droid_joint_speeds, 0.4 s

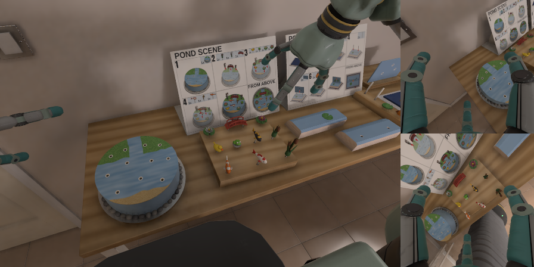R joints 84 67 -46 118 -140 140 -16, 435 -359 290, 33 8 -94, -93 -17 -33, 142, tips 0 -82 147, 71 41 147, -71 41 147. L joints 60 65 -31 143 -139 84 -54, 468 204 307, 76 -46 -47, -36 -89 28, 142, tips 0 82 147, 71 -41 147, -71 -41 147. Torso joints 380. Base. Head -19 46. Camera 101 -26 556, 65 -22 -72, -32 -95 0

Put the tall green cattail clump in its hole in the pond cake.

[-0.10, 0.18, -0.27, -0.15, -0.12, 0.26, 0.91, 0.00, 0.000, 0.000, 0.000, 0.000, 0.000, 0.000, 0.000, 0.000, 0.000, 0.00, 0.00, 0.00, 0.00, 0.00, 0.00, 0.00, 0.00, 0.000, 0.000, 0.000, 0.000, 0.000, 0.000, 0.000, 0.000, 0.000, 0.000, 0.000, 0.000, 0.000, 0.00, 0.00]
